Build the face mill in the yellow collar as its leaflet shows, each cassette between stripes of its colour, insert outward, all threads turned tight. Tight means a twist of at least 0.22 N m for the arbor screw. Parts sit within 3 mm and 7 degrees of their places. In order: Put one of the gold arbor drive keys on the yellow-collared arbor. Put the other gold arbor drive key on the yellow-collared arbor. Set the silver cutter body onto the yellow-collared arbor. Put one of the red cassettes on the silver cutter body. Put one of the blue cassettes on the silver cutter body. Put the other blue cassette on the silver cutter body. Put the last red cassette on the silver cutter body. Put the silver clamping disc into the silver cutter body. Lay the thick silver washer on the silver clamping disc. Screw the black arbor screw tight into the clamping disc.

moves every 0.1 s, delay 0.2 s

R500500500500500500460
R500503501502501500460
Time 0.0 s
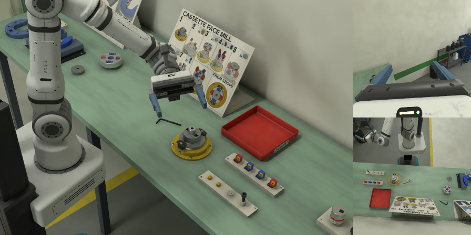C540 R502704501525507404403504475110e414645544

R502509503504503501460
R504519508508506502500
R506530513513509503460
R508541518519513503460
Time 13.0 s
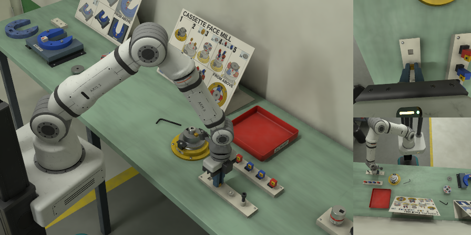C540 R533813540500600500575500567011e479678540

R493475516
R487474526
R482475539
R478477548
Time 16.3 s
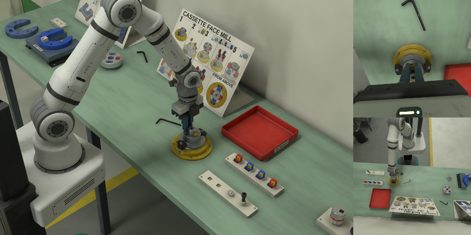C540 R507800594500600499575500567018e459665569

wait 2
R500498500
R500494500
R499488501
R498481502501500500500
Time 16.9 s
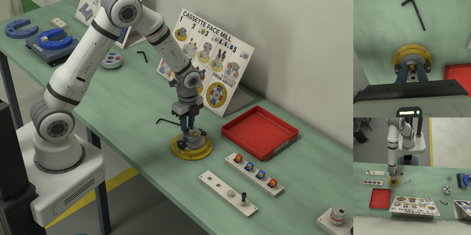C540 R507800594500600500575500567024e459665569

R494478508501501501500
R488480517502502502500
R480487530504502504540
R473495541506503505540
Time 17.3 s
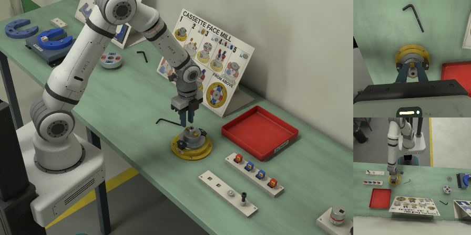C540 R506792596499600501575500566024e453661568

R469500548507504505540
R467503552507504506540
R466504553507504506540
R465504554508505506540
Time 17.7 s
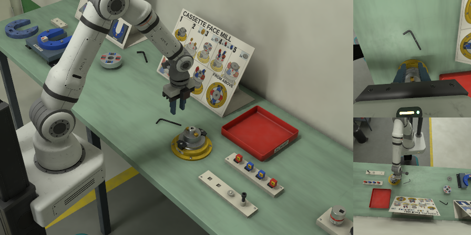C540 R493790615492599510579500562045e449661574

R465504554508505506540
R466504554508504505540
R466504554508504505538
R465503554509505505500
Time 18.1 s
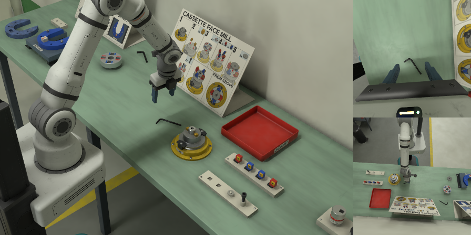C540 R479792637486597520582500557081e446663583

R465503553509505505500
R466503553509504505500
R467504554509504505500
R466503554509505505500
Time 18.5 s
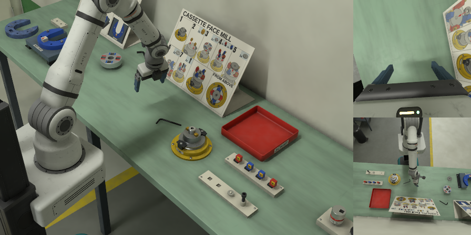C540 R465793658481593531586500552110e442666592

R466503554509505505500
R466503554509504505500
R467503554509504504500
R467503554509505504500
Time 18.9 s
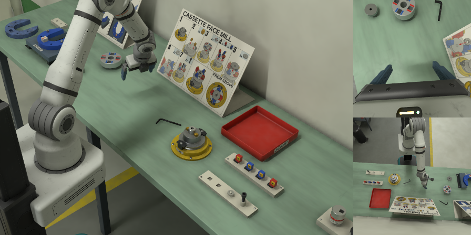C540 R451795680477587543589500546110e437671602

R467502554509505504500
R467502554509504504500
R468503552509504503500
R469505550508504503500
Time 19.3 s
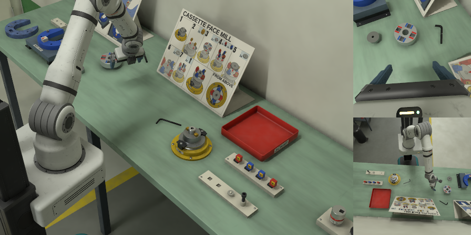C540 R439796699476581553591500541110e431678612

R473507543507504503500
R480510533506503502500
R488510520504502501500
R495509510
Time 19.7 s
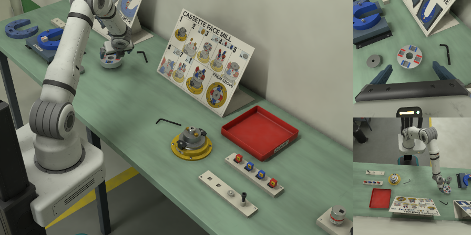C540 R427798717476575562593501536110e425686621

R499506504501501500500
hold
hold
hold
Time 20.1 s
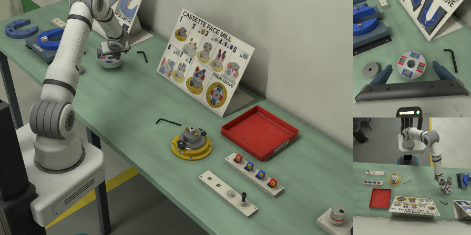C540 R425801721476573564594500535110e425689623

hold
hold
R499506500
R497512500
R495520502
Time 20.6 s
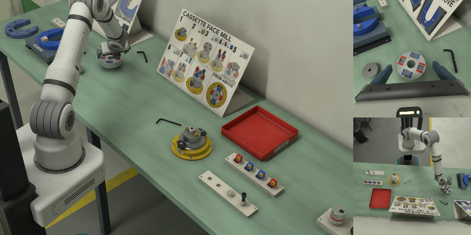C540 R425803721476573564594500535110e425689623

R495523506
R494522510
R495518512
R496513511
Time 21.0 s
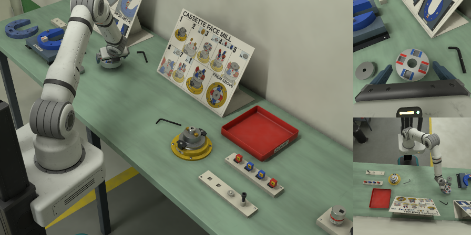C540 R423811723476573564594500535110e424696627

R497509508
hold
R499501501
hold
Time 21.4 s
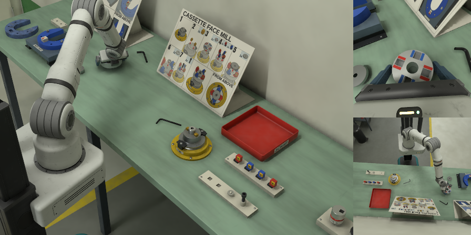C540 R421815727477573564594500535110e424701630

R500500500500500500460
R500500500500500500460
R500499500500500500460
R500499500500500500460
R500499500500500500460
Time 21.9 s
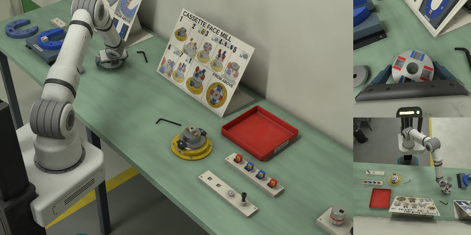C540 R421815727477573564594500535104e424701630

R500500499500500500490
R500500499500500500490
R500500499500500500490
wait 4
R500497500
R500494499
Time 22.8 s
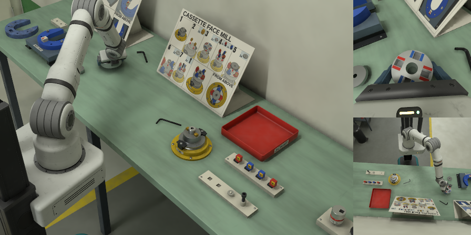C540 R422815727476573564594500535096e424701630

R504488495
R509483489501501500500
R517482478501503500500
R523483468500505501500
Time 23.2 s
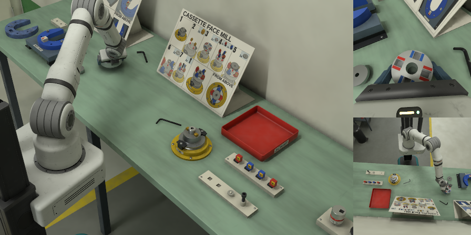C540 R423811725477573564594500534096e424697628

R530485459500506501500
R534487454500507500500
R534490450500507500500
R533490450500507500500
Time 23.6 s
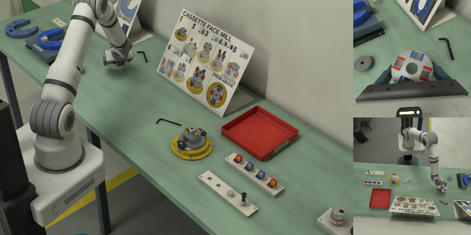C540 R435806710482573566597500526096e430687620

R533490449500507500500
R533490449500507500500
R533491448500507500500
R532490448500507500500
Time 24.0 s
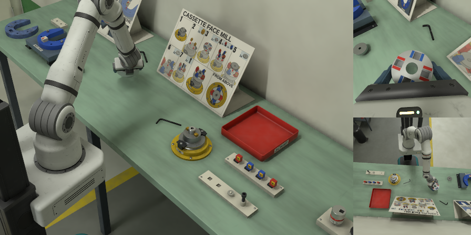C540 R448802690489573568599500516096e437678609

R531490448500507500500
R530490447500507500500
R530491447500507500500
R529490447500507500500
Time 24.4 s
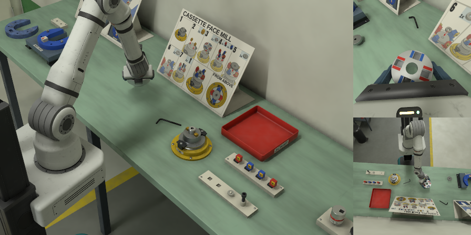C540 R463798666496573569600500505096e443671597

R528490446500507500500
R528490445499507500500
R528490445499507500500
R527490446500507500500
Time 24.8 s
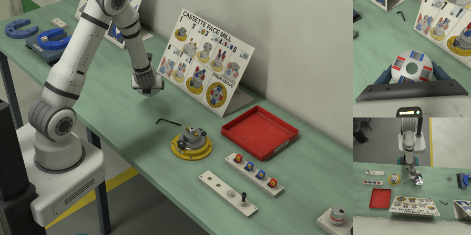C540 R473795647502573568600500497096e449665584

R526490445500507500500
R526490444500508500500
R525490444500508500500
R524490444500508500500
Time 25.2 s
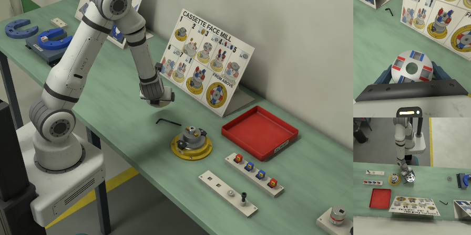C540 R485791622510573568599501485096e452661569

R524490443500507500500
R524490443500507500500
R523490443499508500500
R522490443499508500500
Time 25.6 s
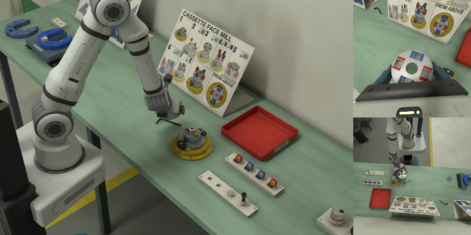C540 R495787600517573567597501475096e453658554

R521491445499508499500
R520494449500507499500
R515499460500506500500
R511503471500504500500
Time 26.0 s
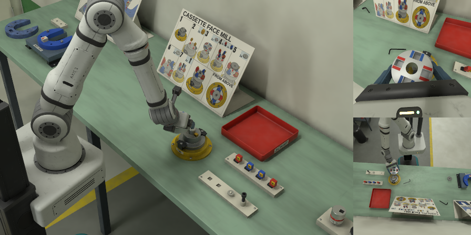C540 R503785579524573564594500465096e451656542

R506506484
R503506493500501500500
hold
hold
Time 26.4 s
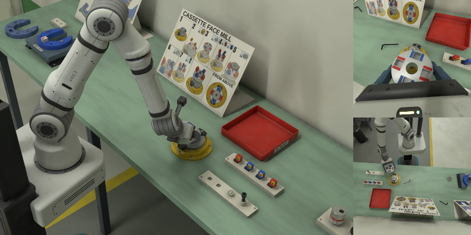C540 R505787573526573564593500463096e454658538

hold
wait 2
R502499505
R505500512
R509500522
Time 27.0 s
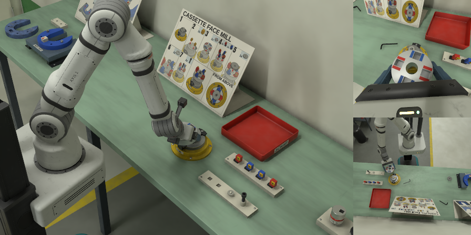C540 R506787574526573564593500463096e455658538

R512500529
R513499533
R513500532
R511502527
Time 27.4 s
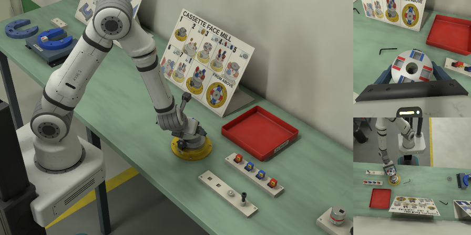C540 R510788586525573563593500462096e457660545

R508505520
R504508510
R501510503
R500511499
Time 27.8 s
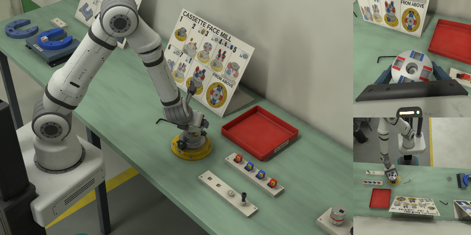C540 R513790593526573563593500462096e461662550

R499511499
R499511500
R499509500
R499507501
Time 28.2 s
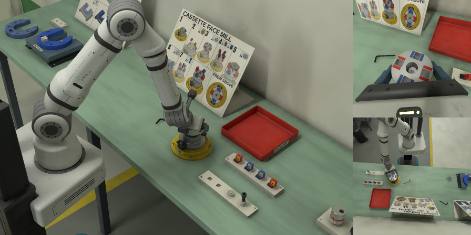C540 R513796593526573563593500462095e465665550

R499506501
hold
hold
hold
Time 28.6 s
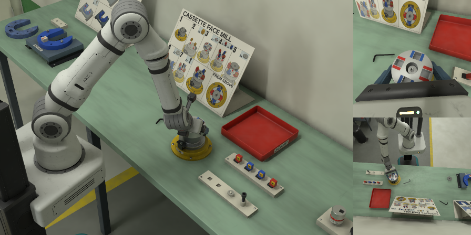C540 R513797593526572564593500462095e467667550

R500504502499500500515
hold
hold
R500500500499500500500
R499497497
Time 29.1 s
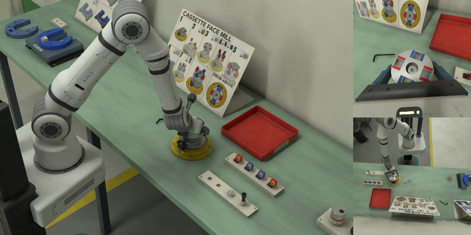C540 R513798593526572564593500462110e468667551

R498495495
R496490491
R494483486
R496478481498501501500
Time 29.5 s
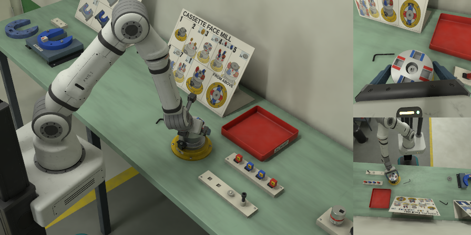C540 R513796591526573563593500462110e466666549

R501475479496503502500
R510478480493505503460
R519483482490506504460
R526490485488507506460
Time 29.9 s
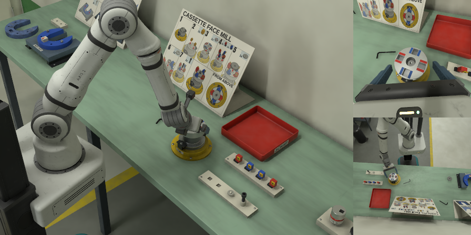C540 R512788585526575560592500460110e456659545

R529495488488508506460
R529498490488509506460
R528500490489509506460
R527500490489508507460
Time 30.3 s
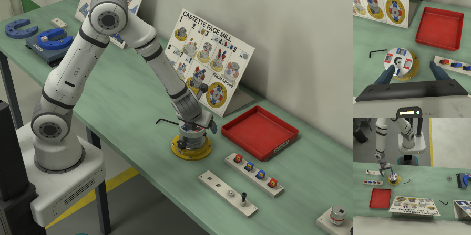C540 R524784578524587543587500450081e455658547

R526502490490508507465
R528506489489509508500
R531511488488510509500
R534517487486511511500
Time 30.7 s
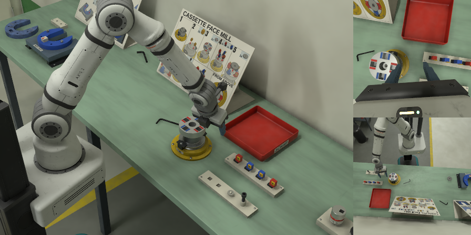C540 R533785575520594529581501442050e461662549

R536523486486511512500
R533526486487511511500
R527525489490509509500
R517520493493506506500
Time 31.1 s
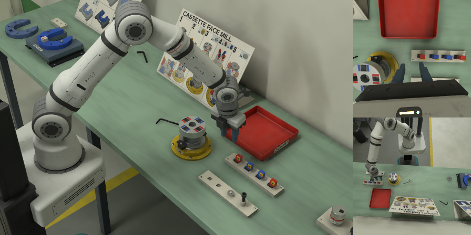C540 R547792570507599509572501431037e475675553

R508514497
R502508499499501501500
hold
hold
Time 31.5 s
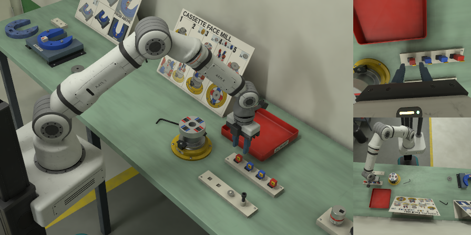C540 R553800567500600500567500425037e482683554

hold
hold
hold
R500505499
R499512499
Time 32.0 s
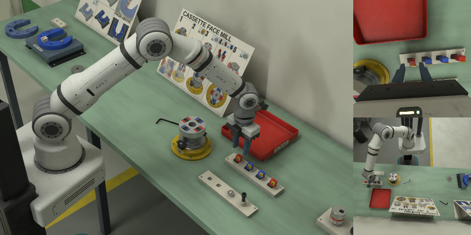C540 R553800567500600500567500425037e482683555

R498519499500499500500
R498522500
R499520500
R500514500
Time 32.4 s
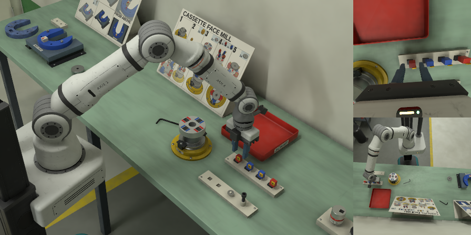C540 R553808567500600500567500426037e485686555

hold
hold
hold
R500500500500500500462
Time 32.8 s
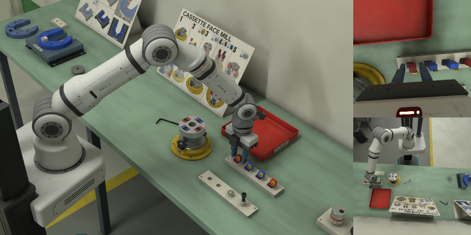C540 R553811567500600500567500426037e486688555

hold
hold
hold
hold
R499500500
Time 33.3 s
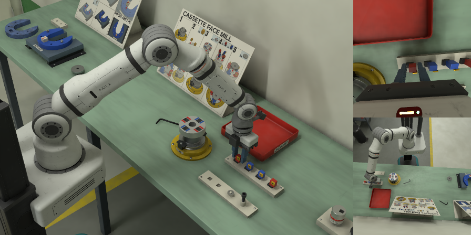C540 R553811567500600500567500426021e486688555

hold
hold
R499497500
R499493500
R499486500
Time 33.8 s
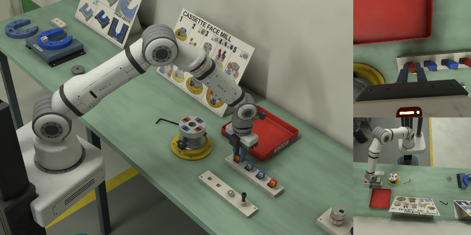C540 R553810567500600500567500426020e486688555

R499480501500499500500
R497476502500495500500
R495475504500489500500
R490477506500481500500
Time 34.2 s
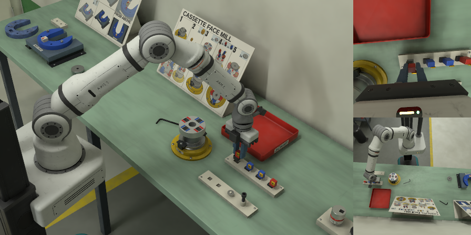C540 R552803567500600500569500428020e483684555

R487479508500475500500
R483482510500470500500
R482484511499466501500
R481485512499464501500
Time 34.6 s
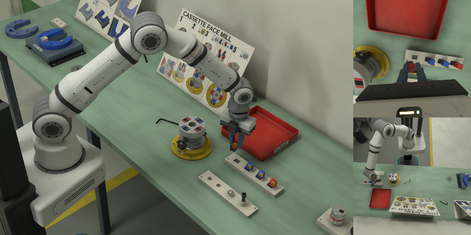C540 R547795570500600500589500454020e477677556

R481484512500464501500
R480484511500465500500
R481484511500465500500
R481484512500464500500
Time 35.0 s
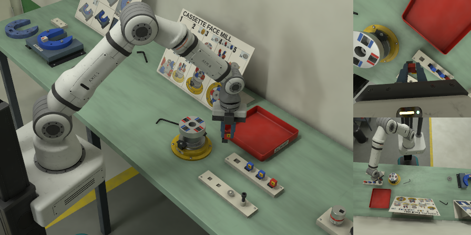C540 R540789575500600500600500503020e470671557

R481484512499464501500
R481485512499464501500
R481486512500465501500
R481489512500465500500
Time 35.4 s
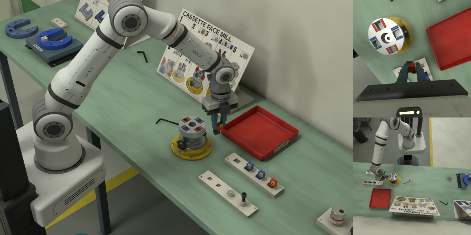C540 R532783580500600499586500551020e463665559

R480491512500464500500
R480494512500464500500
R481496512500464501500
R481497511499465501500
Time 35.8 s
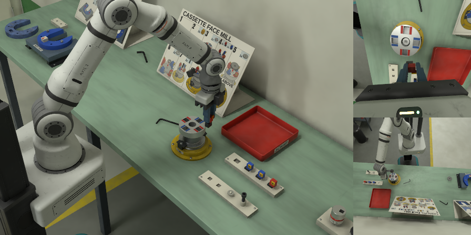C540 R524779585500600500551500586020e456661560

R481497512499465500500
R481497512500464500500
R481498511500464500500
R482498511500464500500
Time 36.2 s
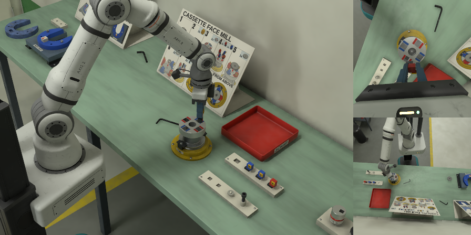C540 R516778589500600500503500600020e451658561

R481498512500465500500
R482499512500467501500
R484502510499470501500
R488505507500476500500
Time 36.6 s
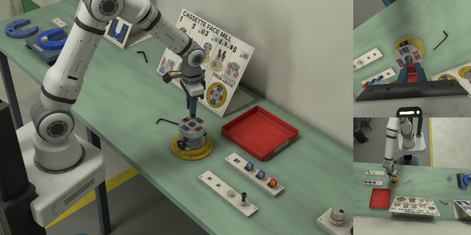C540 R508777594500600500455500589020e447656563

R491507505500483500500
R494508503500491500500
R498507502
R500504500
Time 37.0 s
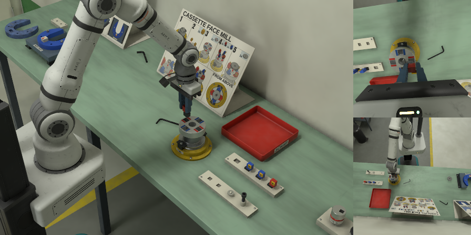C540 R504781596500600500433500574020e446656564

R500501499500500500500
hold
hold
hold
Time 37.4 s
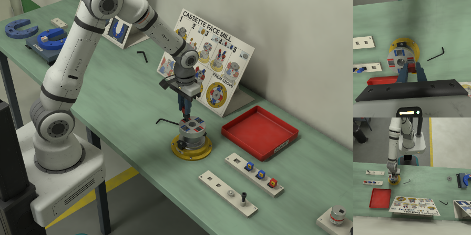C540 R504781596500600500433500574020e447657565

R499502500
R499505501500501500500
R499509502
R500512501
R500514500
